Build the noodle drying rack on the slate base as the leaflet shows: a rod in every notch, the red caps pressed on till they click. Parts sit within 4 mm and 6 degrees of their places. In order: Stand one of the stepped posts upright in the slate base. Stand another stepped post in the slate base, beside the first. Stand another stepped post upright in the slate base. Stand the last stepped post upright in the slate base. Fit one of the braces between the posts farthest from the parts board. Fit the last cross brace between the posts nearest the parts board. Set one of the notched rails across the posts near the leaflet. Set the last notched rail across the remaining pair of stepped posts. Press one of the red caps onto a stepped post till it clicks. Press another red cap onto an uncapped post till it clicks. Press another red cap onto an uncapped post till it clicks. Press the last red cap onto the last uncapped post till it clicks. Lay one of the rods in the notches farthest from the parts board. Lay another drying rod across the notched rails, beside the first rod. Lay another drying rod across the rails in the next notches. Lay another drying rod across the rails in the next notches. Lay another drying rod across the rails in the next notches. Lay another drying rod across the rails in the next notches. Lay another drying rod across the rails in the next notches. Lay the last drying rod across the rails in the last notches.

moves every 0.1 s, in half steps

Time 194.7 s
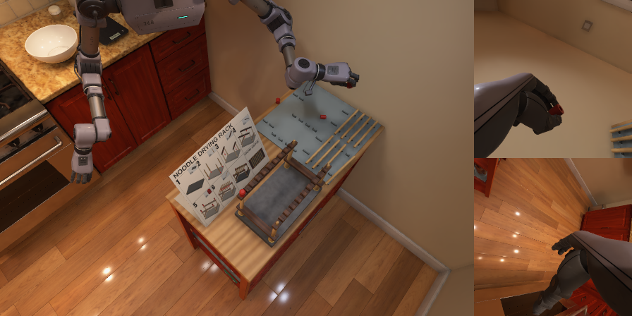C559 R332789409445579526516541410096t515488623i526605624m505606625r484606622l460602603e343725496 L613721467571565525431562537015t515467624i522438625m505437625r488458556l472461551e545707544

L507466473505508491500
L504476481
L503488490
L500498498500500498500
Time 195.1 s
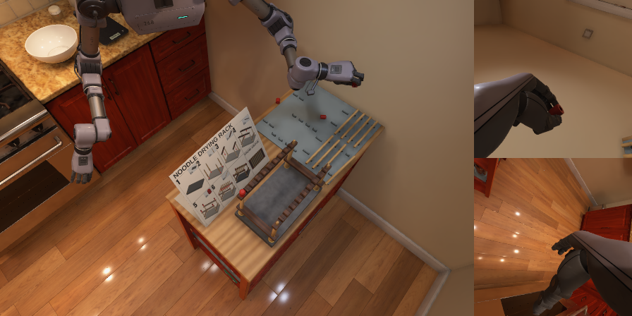C559 R332789409445579526516541410096t515488623i526605624m505606625r484606622l460602603e343725496 L614715462575562524434563541015t515467624i522438625m505437625r488458556l472461551e545707541

hold
hold
hold
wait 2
L500502500
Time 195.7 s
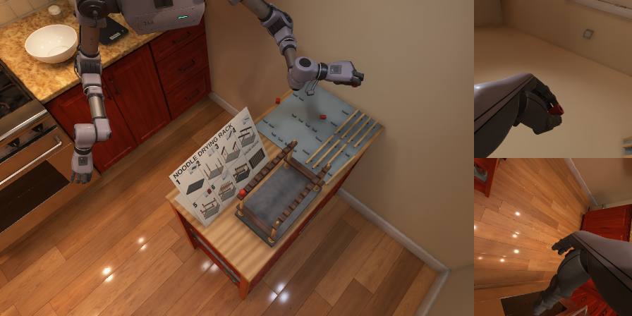C559 R332789409445579526516541410096t515488623i526605624m505606625r484606622l460602603e343725496 L614715462575562524435564541015t515467624i522438625m505437625r488458556l472461551e545707541

hold
hold
hold
B504499497
B513498487
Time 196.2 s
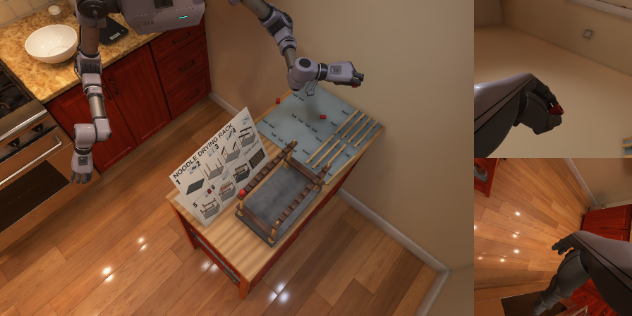C559 R332789409445579526516541410096t515488623i526605624m505606625r484606622l460602603e343725496 L614715462575562523435564541015t515467624i522438625m505437625r488458556l472461551e545708540

B526495473
B538492460
B549490449
B555489443
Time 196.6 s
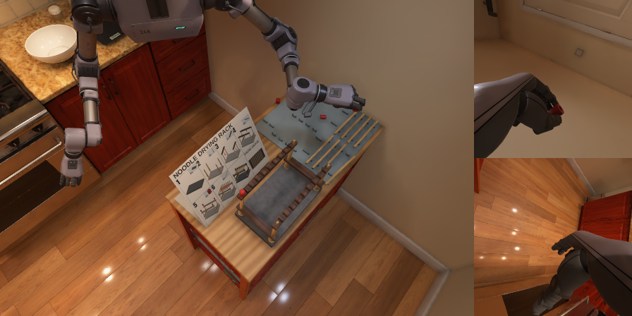C559 R321789405448579532506541409096t515488623i526605624m505606625r484606622l460602603e342725490 L607715425578561515440564548015t515467624i522438625m505437625r488458556l472461551e548708511

B559487439
L500500500500500502500 B558487439
B556488441
L500500502 B550489447
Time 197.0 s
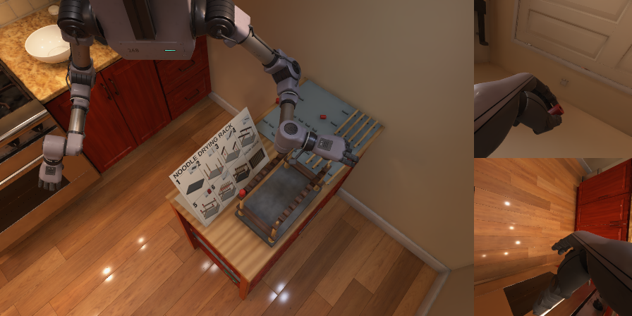C559 R303789401455579541489541409096t515488623i526605624m505606625r484606622l460602603e340725481 L588715367579562500450564559015t515467624i522438625m505437625r488458556l472461551e546707463

B542491456
B530494468
B517497481
hold
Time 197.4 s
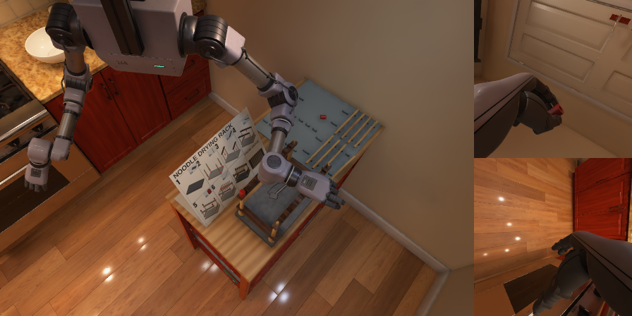C559 R293789400460579545479541411096t515488623i526605624m505606625r484606622l460602603e338725476 L573715336578562492456564563015t515467624i522438625m505437625r488458556l472461551e541708436

hold
hold
hold
hold
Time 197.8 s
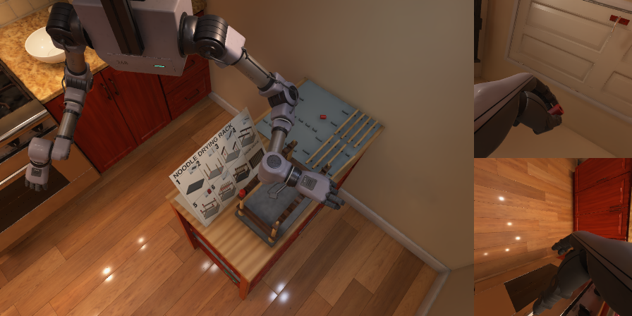C559 R293789401459579546479541411096t515488623i526605624m505606625r484606622l460602603e338725476 L573715337578562492456563564015t515467624i522438625m505437625r488458556l472461551e541707437

hold
L496500498506498499500
L489500495512494497500
L479498490519490494500
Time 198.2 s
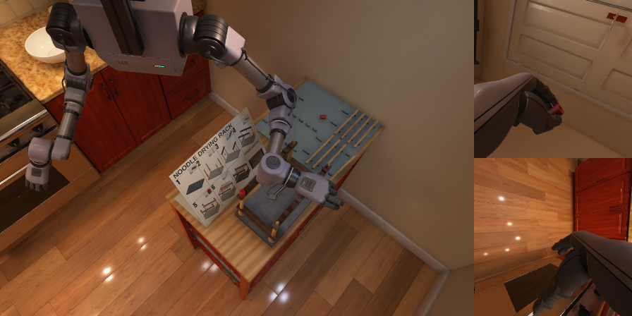C559 R293789401459579546479541411096t515488623i526605624m505606625r484606622l460602603e338725476 L572715337579561496455561565015t515467624i522438625m505437625r488458556l472461551e538710435

L468496488527486493500
L460494486531484492500
L458494485531486492500t504471487m500516492r500499500l500499499
L456498485531486492500
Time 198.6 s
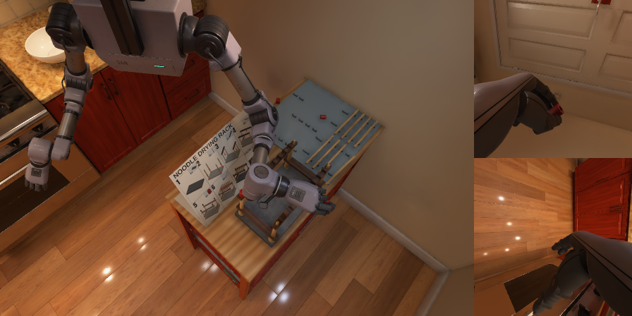C559 R293789400459579546479541411096t515488623i526605624m505606625r484606622l460602603e338725476 L564714335581555518451548573015t515467624i522438625m505437625r488458556l472460551e522720422

L456500485531484492500
L456504485531484492500
L454506485533484492500
L456510489531486492500
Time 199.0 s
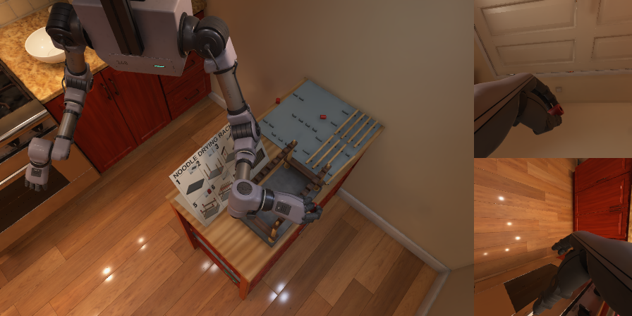C559 R293789400459579546479541411096t515488623i526605624m505606625r484606622l460602603e338725476 L554714333581543540444533576015t515468624i522438625m505438625r488457556l472460550e505723408

L458516489531486492500
L459520491531484492500
L459524491531484492500
L459530491531486492500
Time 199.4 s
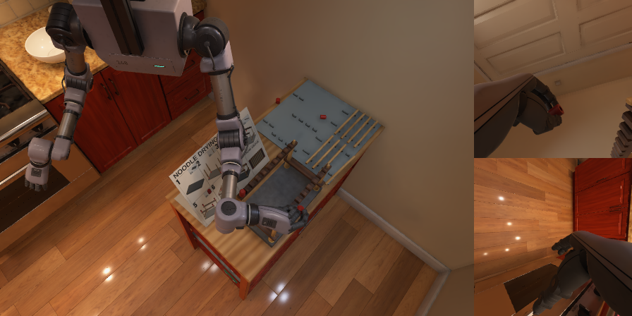C559 R293789400459579546479541411096t515488623i526605624m505606625r484606622l460602603e338725476 L546717331578529556438520576015t515468624i522438625m505438625r488457556l472460550e493722400

L459536493531486492500
L461542494531486492500
L463546496530486495500
L470542497524488495500
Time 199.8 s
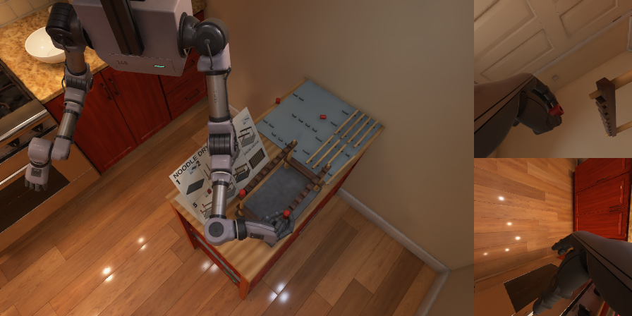C559 R293789400459579546479541411096t515488623i526605624m505606625r484606622l460602603e338725476 L535726330571506570430504571015t515468624i522438625m505438625r488457556l472460550e485719393

L480536498516492496500
L488536499
L492534499
L496530498500500502500
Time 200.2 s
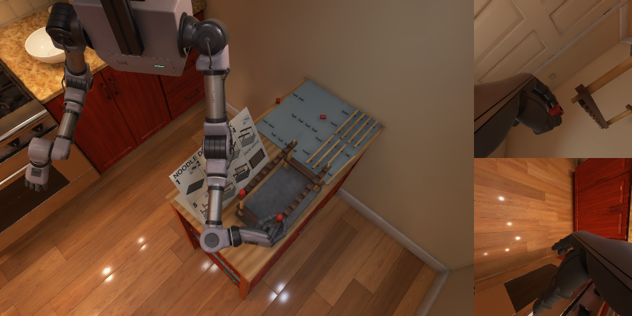C559 R293789401459579546479541411096t515488623i526605624m505606625r484606622l460602603e338725476 L532734330569500573427501569015t515468624i522438625m505438625r488457556l472460550e482716389

L498526500
L500516502
hold
L500500500
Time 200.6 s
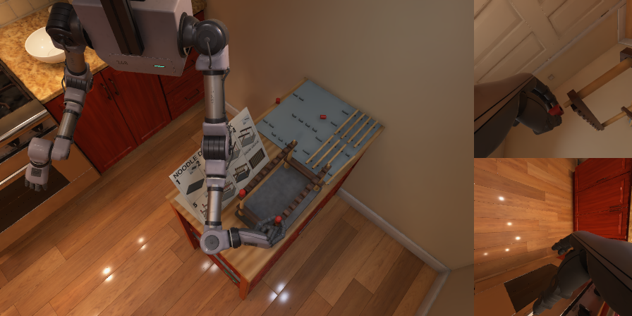C559 R293789400459579546479541411096t515488623i526605624m505606625r484606622l460602603e338725476 L532737330569500573427500569015t515468624i522438625m505438625r488457556l472460550e481716388

hold
hold
hold
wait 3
L502504500502500500500
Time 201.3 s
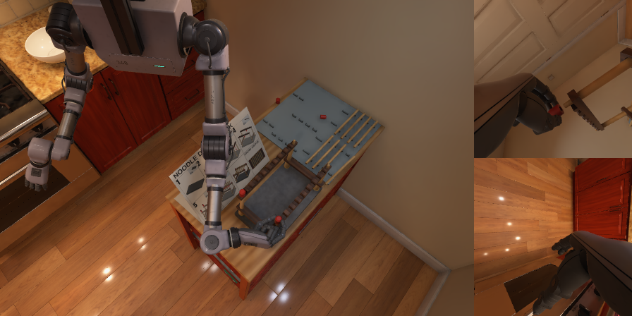C559 R293789400459579546479541411096t515488623i526605624m505606625r484606622l460602603e338725476 L532737330569500573427500569015t515468624i522438625m505438625r488457556l472460550e481716388

L502508500504500500500
L502508500504500500500
L500506500
L500508500
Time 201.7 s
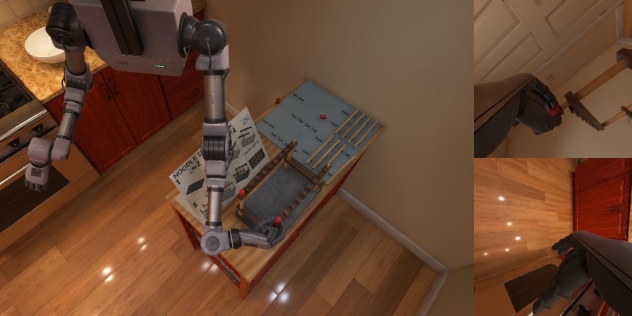C559 R293789400459579546479541411096t515488623i526605624m505606625r484606622l460602603e338725476 L532739330569498573427498569015t515468624i522438625m505438625r488457556l472460550e481715388

L500514500
L500522500
L500528500
L500524500
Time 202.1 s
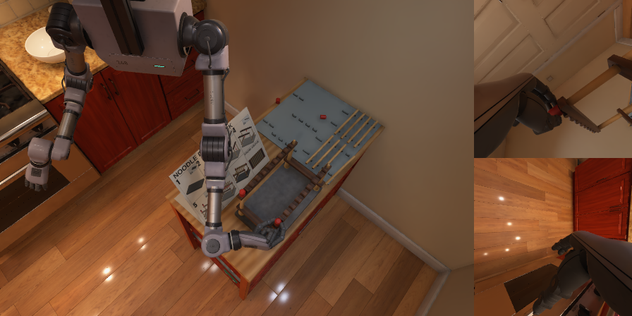C559 R293789400459579546479541411096t515488623i526605624m505606625r484606622l460602603e338725476 L532743330568498573427498568015t515468624i522438625m505438625r488457556l472460550e481714386

L500516500
L498516500
L498520502
hold
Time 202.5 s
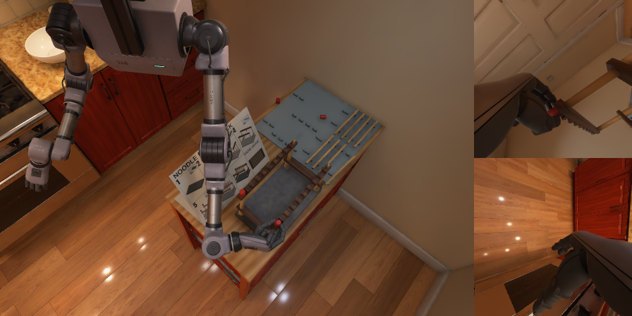C559 R293789400460579546479541411096t515488623i526605624m505606625r484606622l460602603e338725476 L532745329568498573427500568015t512468624i522439625m505438625r488457556l472460550e480712384

L497514506t506469487m500514494
L495508507
L497502506
L498494504
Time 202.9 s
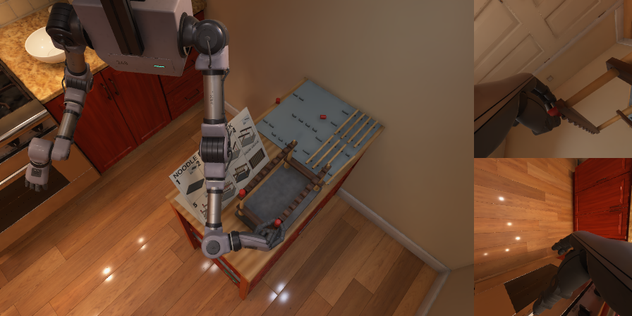C559 R293789400459579546479541411096t515488623i526605624m505606625r484606622l460602603e338725476 L532745330569498573427499569015t513468624i522439625m505438625r488457556l472460550e480713384

L498490504
hold
L500496500
hold
hold
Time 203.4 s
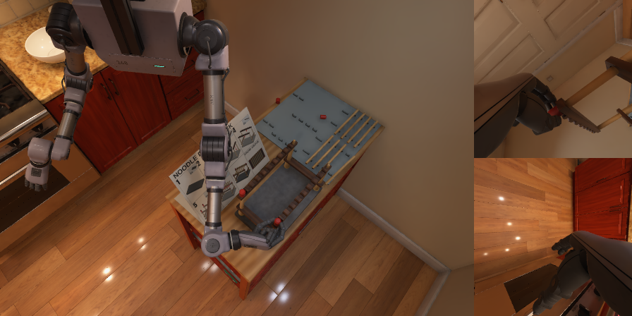C559 R293789400459579546479541411096t515488623i526605624m505606625r484606622l460602603e338725476 L532743330569498573427498569015t514468624i522439625m505438625r488457556l472460550e481714386

L500502498t502476491i499512496m500510496
L500506498t501491498i500504499m500504499
Lt500501500i500499500m500499500
hold
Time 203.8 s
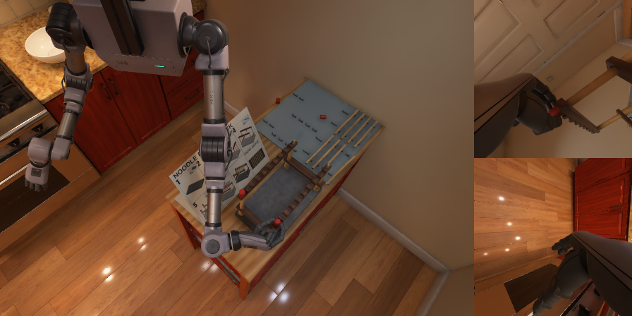C559 R293789400459579546479541411096t515488623i526605624m505606625r484606622l460602603e338725476 L532744330569498573427499569018t514470624i522437625m505437625r488457556l472460550e480713385

Li500499500
L500500498t499500500m500499500
L491492491t500502500i500497500m500497500
L484484482t500507500i501494500m500493500r500501503l500501502
L483478478500502500500i501494500m500495500r500501505l501502505
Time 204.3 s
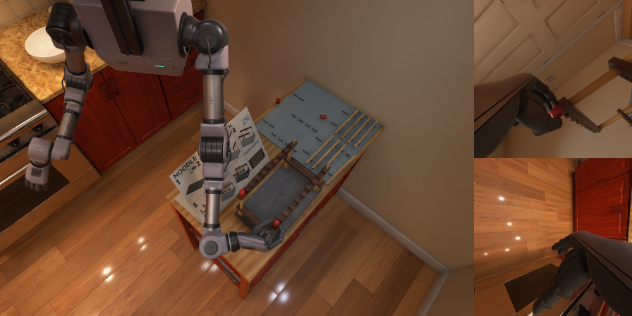C559 R293789401459579546479541411096t515488623i526605624m505606625r484606622l460602603e338725476 L530743329569498573427498569022t514471624i522435625m505435625r488457556l472460550e479711383

L492474481500506502500t501504500i500497500r500501505l501502506
L504458481502512504500t501500500m500501500r500501505l501502506
L514438478504518504500m500501500r500501505l500501504
L524420479505524506500r500501504l500500503
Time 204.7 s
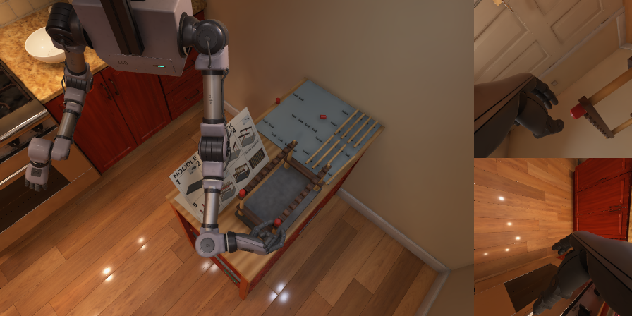C559 R293789400460579546479541411096t515488623i526605624m505606625r484606622l460602603e338725476 L530733323575499566434496575030t515476624i522431625m505431625r489459563l473463558e480714386

L530408482505528506500r500501503
L535406488505530506500l500500501
L535404492505530506500
L534404500505532507500
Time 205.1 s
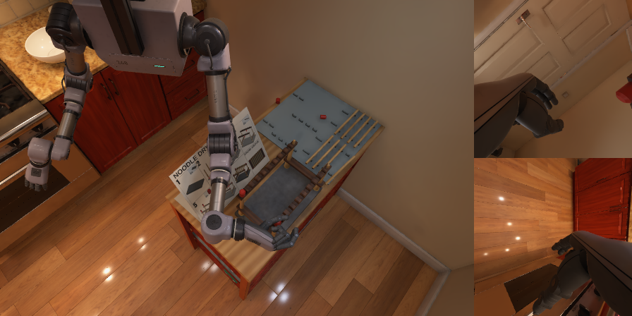C559 R293789400460579546479541411096t515488623i526605624m505606625r484606622l460602603e338725476 L538713319587502548452490587030t515476624i522431625m505431625r489460566l473462559e487720395

L533408508505534507500
L532412514505536506500
L529418521507534505500
L525422525507532507500
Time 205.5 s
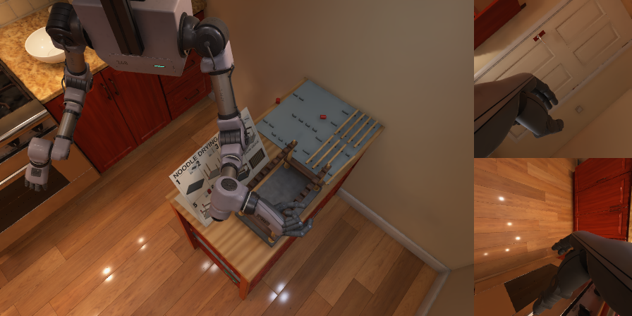C559 R293789400460579546479541411096t515488623i526605624m505606625r484606622l460602603e338725476 L545695321596505527474485595030t515476624i522431625m505431625r489460566l473462560e497722401

L523426526507532507500
L521428528507534505500
L521430526507532505500
L519436522507532507500
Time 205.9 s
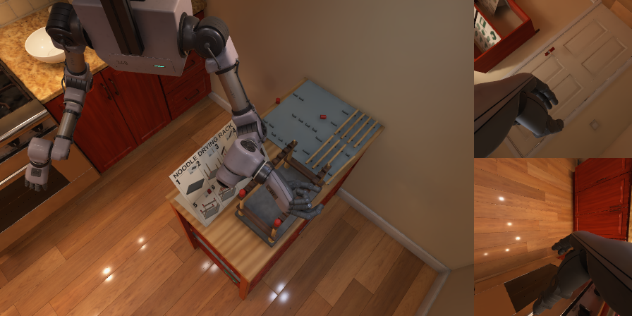C559 R293789401460579546479541411096t515488623i526605624m505606625r484606622l460602603e338725476 L550678326600509499503478597030t515476624i522431625m505431625r489460566l473462560e515718406

L516446516507530507500
L511464511505522506500
L505482506502514504500
L500494502
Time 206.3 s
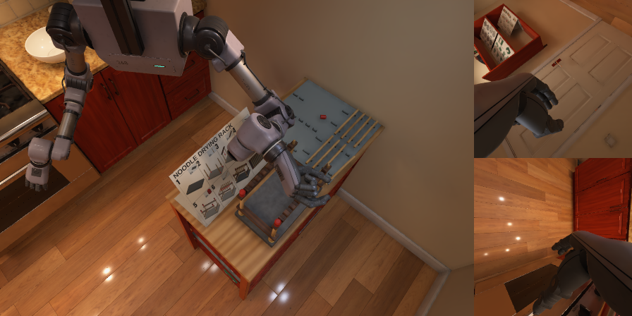C559 R293789400460579546479541411096t515488623i526605624m505606625r484606622l460602603e338725476 L552669328597513482521475594030t515476624i522431625m505431625r489460566l473462560e536706413

L500498502500502502500
L500500500
hold
B499500501
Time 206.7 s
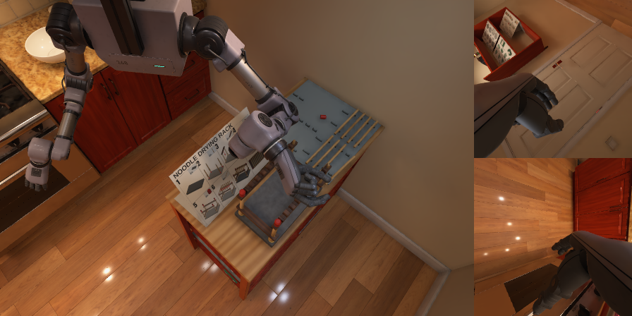C559 R293789400459579546479541411096t515488623i526605624m505606625r484606622l460602603e338725476 L552669328597514481522475594030t515476624i522431625m505431625r489460566l473462560e538704413

B497503507
B493509518
B489515532
B485519544
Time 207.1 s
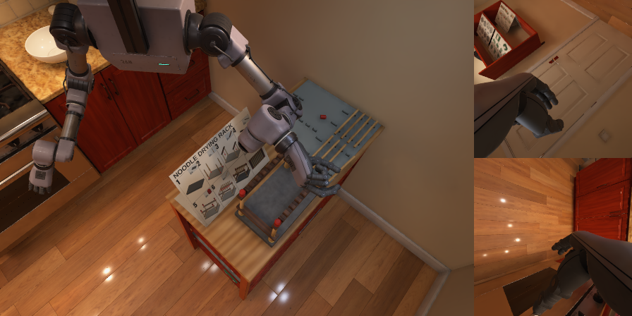C559 R300789396457579543484541410096t515488623i526605624m505606625r484606622l460602603e341725473 L563669337598514486517475595030t515476624i522431625m505431625r489460566l473462560e544704422

B480523554
B477527562
B474531570
B473531572
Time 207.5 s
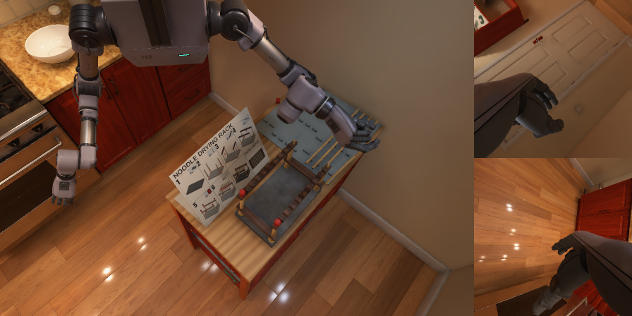C559 R327789382450579535501541409096t515488623i526605624m505606625r484606622l460602603e352725466 L596669374599514505499475597030t515476624i522431625m505431625r489460566l473462560e562704454

B473531573
B473532574
B474531570
B476528564
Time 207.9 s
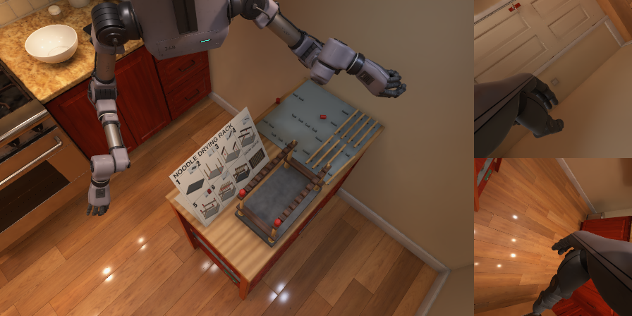C559 R357789373444579524519541411096t515488623i526605624m505606625r484606622l460602603e367725460 L622669418596514524480475595030t515476624i522431625m505431625r489460566l473462560e574704494

B479524557
B484520546
B488515535
B492510523
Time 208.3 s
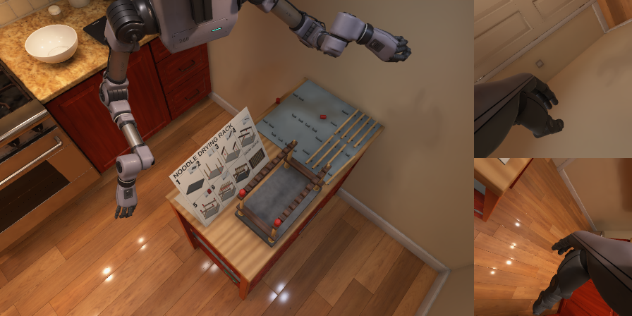C559 R385789371440579514534541415096t515488623i526605624m505606625r484606622l460602603e378725458 L638669461590514540464475590030t515476624i522431625m505431625r489460566l473462560e577704523

B497504509
hold
hold
hold
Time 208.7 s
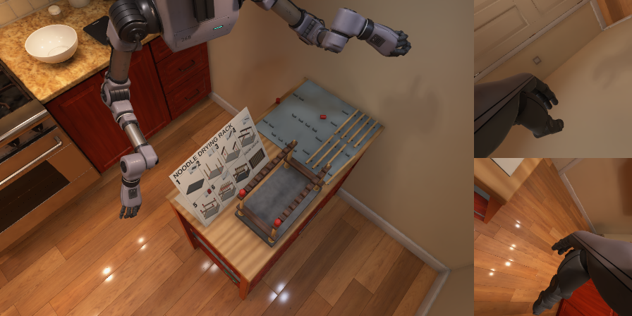C559 R387789370440579513536541416096t515488623i526605624m505606625r484606622l460602603e379725458 L639669465590514542462475589030t515476624i522431625m505431625r489460566l473462560e577704525

hold
hold
L494516503
L487536506
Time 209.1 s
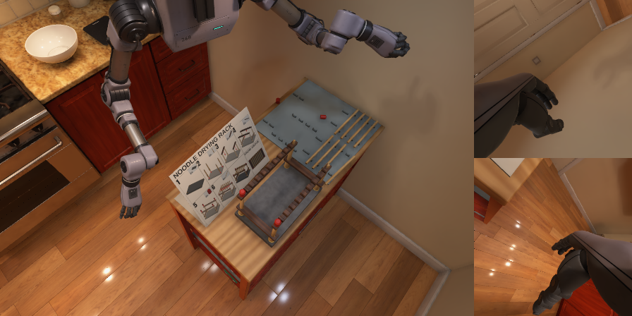C559 R387789370440579513536541416096t515488623i526605624m505606625r484606622l460602603e379725458 L638672465590514542462475589030t515476624i522431625m505431625r489460566l473462560e577705526

L481550508
L477558511504502502500
L473572511511506507500
L471586511517510512500
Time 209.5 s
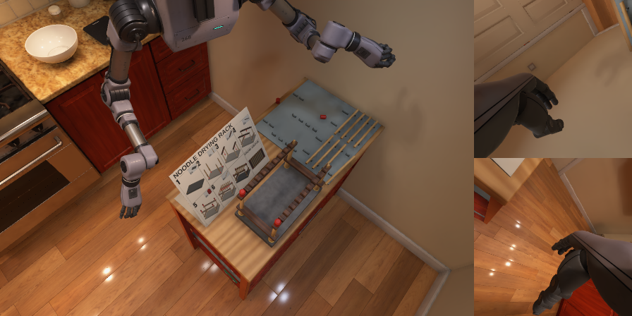C559 R387789370440579513536541416096t515488623i526605624m505606625r484606622l460602603e379725458 L633684467590514541465470589030t515476624i522431625m505431625r489460566l473462560e570709534

L467592512520514516500
L465596512522516520500
L463598512525516521500
L463594510525516521500
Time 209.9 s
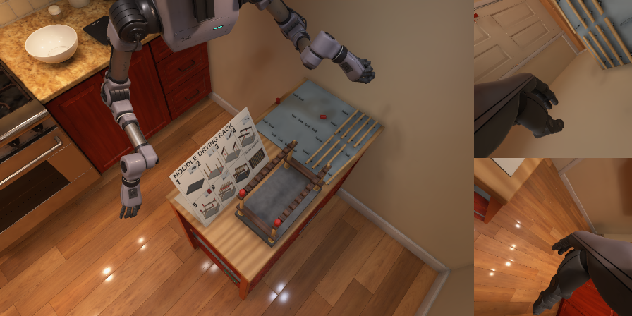C559 R387789370440579513536541416096t515488623i526605624m505606625r484606622l460602603e379725458 L625707470592521532482449584030t515476624i522431625m505431625r489460566l473462560e561712544

L463590508523518524500
L465586508521518524500
L465582508521518524500
L465578508521520524500
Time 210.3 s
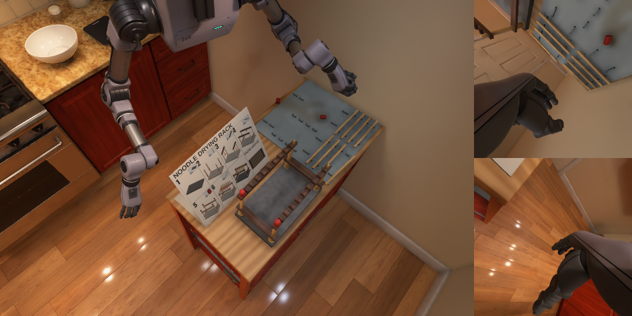C559 R387789370440579513536541416096t515488623i526605624m505606625r484606622l460602603e379725458 L617727471592532524504434575030t515476624i522431625m505431625r489460566l473462560e552716548

L463574510519520524500
L463568510517520524500
L461566511517522526500
L461562515517522524500
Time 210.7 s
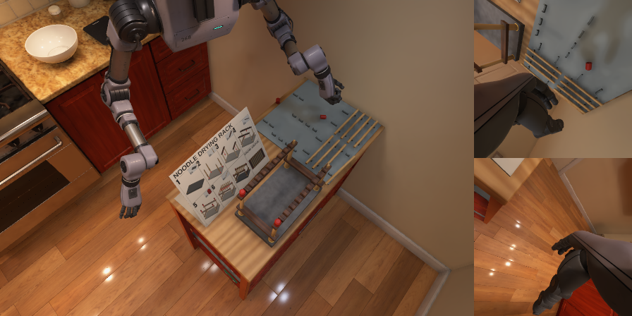C559 R387789370440579513536541416096t515488623i526605624m505606625r484606622l460602603e379725458 L608743474588546514528427563030t515476624i522431625m505431625r489460566l473462560e547716552

L462558516517520524500
L458556517517522524500
L454554521515524524500
L455550525515522524500
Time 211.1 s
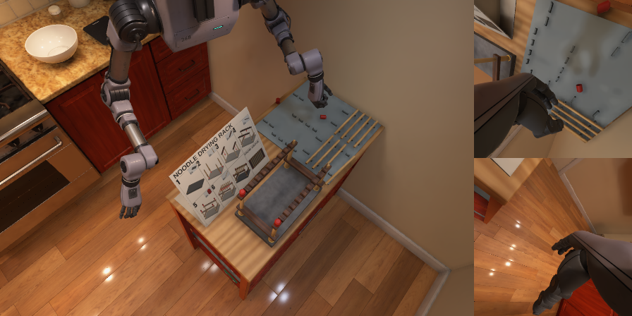C559 R387789370440579513536541416096t515488623i526605624m505606625r484606622l460602603e379725458 L598755478580559507550427547030t515476624i522431625m505431625r489460566l473462560e545715556

L453548528515524524500
L449546530515524526500
L446544536515524526500
L446544538515524524500
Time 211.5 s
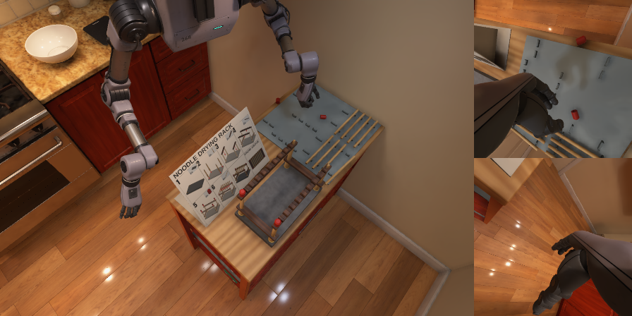C559 R387789371440579513536541416096t515488623i526605624m505606625r484606622l460602603e379725458 L586766485569573500570434527030t515476624i522431625m505431625r489460566l473462560e544711562

L444540541513522525500
L441540547513522527500
L439538551513524527500
L438536553511522527500
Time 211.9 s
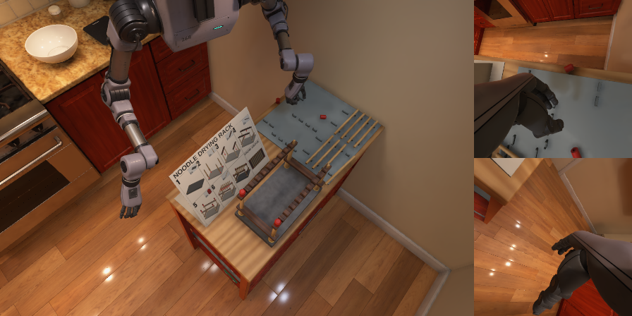C559 R387789370440579513536541416096t515488623i526605624m505606625r484606622l460602603e379725458 L572775495553585497585447507030t515476624i522431625m505431625r489460566l473462560e542707568

L434536556509520527500
L434534560509520529500
L438532557510518531500
L446532555508516531500
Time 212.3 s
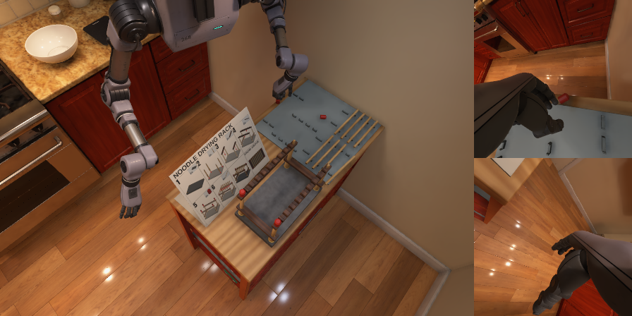C559 R387789370440579513536541416096t515488623i526605624m505606625r484606622l460602603e379725458 L558783508533594497594467491030t515476624i522431625m505431625r489460566l473462560e539702574

L462524541505512528500
L479518525502508520500
L493520509501504512500
L498522502
